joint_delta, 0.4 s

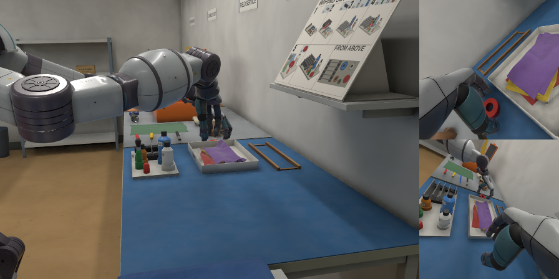R joints 102 31 -68 79 89 -66 -26, 854 -41 173, 0 1 -100, 39 92 0, 44, tips 21 26 153, 30 90 154, 5 90 154. L joints 83 48 -51 69 63 -54 2, 915 434 33, 0 0 -100, -98 20 0, 72, tips 21 -12 153, 30 -104 154, 5 -105 154. Torso joints 419. Base. Camera 765 -1241 455, 7 97 -25, 100 -8 -2

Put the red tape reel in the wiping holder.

R500500500500500500500501t500500500i500500500 L493496500493498509496501t500500500i500500500m500500500 B500500500
